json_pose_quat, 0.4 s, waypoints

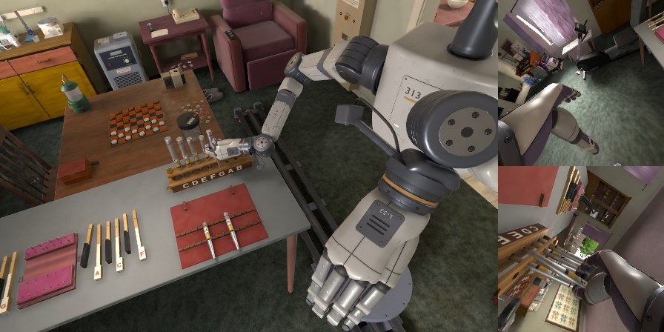R 347 -625 1025, -2 -98 -19, 100 -3 4, 14, tips 15 32 124, 23 60 125, 6 61 125, -10 42 56, -22 42 51. L 572 88 1417, 0 0 -100, -100 0 0, 96, tips 15 12 123, 21 -106 124, 4 -106 125, -13 -107 122, -28 -104 102. Base. Camera 748 147 1816, -40 -55 -74, -74 67 -10
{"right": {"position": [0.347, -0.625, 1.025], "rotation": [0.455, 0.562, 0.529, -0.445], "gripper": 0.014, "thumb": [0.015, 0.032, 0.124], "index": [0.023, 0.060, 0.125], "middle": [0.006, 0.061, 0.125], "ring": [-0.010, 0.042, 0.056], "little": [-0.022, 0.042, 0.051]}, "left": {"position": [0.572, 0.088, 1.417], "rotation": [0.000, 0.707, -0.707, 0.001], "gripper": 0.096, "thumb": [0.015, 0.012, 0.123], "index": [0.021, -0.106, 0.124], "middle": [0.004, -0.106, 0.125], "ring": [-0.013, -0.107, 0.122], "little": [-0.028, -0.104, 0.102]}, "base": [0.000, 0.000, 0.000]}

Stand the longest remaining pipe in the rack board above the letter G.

{"right": {"position": [0.320, -0.670, 1.025], "rotation": [0.491, 0.504, 0.506, -0.499], "gripper": 0.000, "thumb": [0.017, 0.049, 0.118], "index": [0.022, 0.051, 0.122], "middle": [0.006, 0.053, 0.122], "little": [-0.021, 0.042, 0.051]}, "left": {"position": [0.572, 0.088, 1.416]}}
